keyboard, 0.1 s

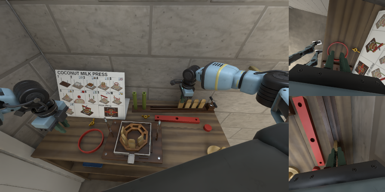R 246 528 488, 0 100 0, 0 0 100, 7. L -356 446 246, -2 100 -1, 8 2 100, 18. Base. Head -16 45. Camera 618, 0 71 71, 100 0 0

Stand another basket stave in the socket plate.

R> a1 r8 s1 x7
